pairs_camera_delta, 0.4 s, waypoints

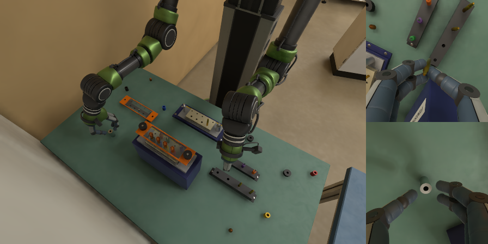R -320 31 815, 11 47 88, 80 -56 19, 28, tips 0 -23 145, 12 22 146, -12 22 146. L 150 128 653, 9 47 88, -22 87 -44, 0, tips 0 8 145, 12 -9 147, -12 -5 145. Base. Camera 763, -2 -53 -85

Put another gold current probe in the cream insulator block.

R: position x=+0 y=+0 z=+0 thumb thumb_x=+0 thumb_y=+0 thumb_z=+0 index index_x=+0 index_y=+0 index_z=+0 middle middle_x=+0 middle_y=+0 middle_z=+0 | L: position x=-37 y=-100 z=+38 rotation rx=+0.5 ry=+4.4 rz=+6.9 thumb thumb_x=+0 thumb_y=-3 thumb_z=-1 index index_x=+0 index_y=+8 index_z=-4 middle middle_x=+0 middle_y=+0 middle_z=+0 | base forward=+0 left=+0 turn_left=+0.0
